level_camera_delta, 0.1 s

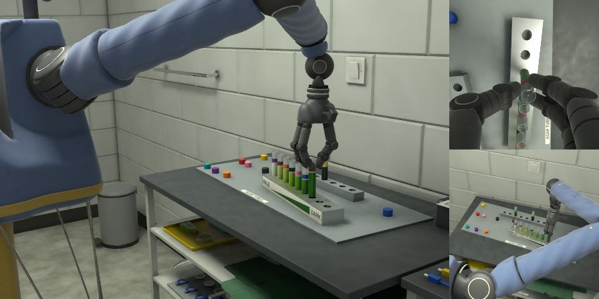R 240 369 1438, -4 100 -2, -94 -5 -34, 7, tips 0 -14 176, 15 14 178, -15 17 178. Camera 523, -1 22 97, 100 3 0

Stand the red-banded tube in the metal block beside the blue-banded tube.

R501505500500500500493t500508497i500494498m500493498
